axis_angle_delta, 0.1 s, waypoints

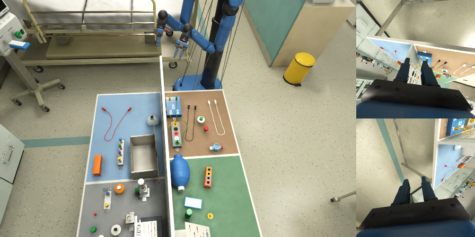R 493 -87 187, 50 37 -79, 38 72 58, 32. L 452 124 189, 65 32 -69, -60 77 -21, 32. Base. Camera 1276 1167 1338, -36 -42 -83, -80 59 4

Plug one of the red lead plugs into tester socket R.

right position: 0.0 0.0 0.0; rotation: -0.73 -0.35 0.59 0.2
left position: 0.1 -0.1 0.0; rotation: 0.43 0.44 -0.79 0.6
base: 6.1 -6.1 6.1
